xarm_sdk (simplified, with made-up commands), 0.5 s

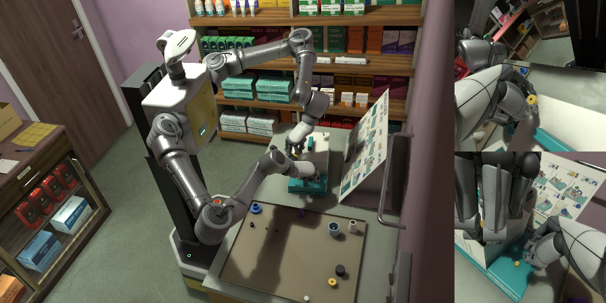R 549 -33 63, -2 30 -95, 93 36 10, 6, tips 17 40 134, 25 61 135, 7 62 135, -11 44 72. L 492 35 127, 0 1 -100, 56 83 1, 22, tips 16 -33 133, 26 -70 135, 6 -71 135, -11 -44 65. Base. Camera 832 -1060 1168, -39 65 -65, 91 37 -18
right.set_servo_cartesian([549.3, -33.1, 62.5, 174.3, -16.4, 112.9])
right.set_gripper_position(46)
right.move_thumb(16.7, 39.6, 134.0)
right.move_index(25.2, 61.1, 135.5)
right.move_middle(6.8, 61.6, 135.2)
right.move_ring(-10.9, 43.9, 71.7)
left.set_servo_cartesian([491.7, 35.2, 127.3, 179.4, -0.3, 146.2])
left.set_gripper_position(177)
left.move_thumb(15.7, -32.7, 133.2)
left.move_index(25.7, -69.8, 134.6)
left.move_middle(6.0, -71.2, 135.0)
left.move_ring(-11.0, -43.9, 65.2)
base.move(0.0, 0.0, 0.0)

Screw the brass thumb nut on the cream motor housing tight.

right.set_servo_cartesian([548.2, -33.8, 48.2, 175.6, -16.8, 112.4])
right.set_gripper_position(110)
right.move_thumb(16.4, 39.9, 133.9)
right.move_index(25.2, 61.3, 135.5)
right.move_middle(7.0, 76.8, 142.1)
right.move_ring(-10.9, 43.9, 71.8)
left.set_servo_cartesian([492.3, 35.5, 127.8, 180.4, 0.0, 164.8])
left.set_gripper_position(133)
left.move_thumb(15.7, -38.5, 132.2)
left.move_index(24.7, -67.7, 134.5)
left.move_middle(6.9, -67.0, 134.2)
left.move_ring(-11.0, -43.7, 69.9)
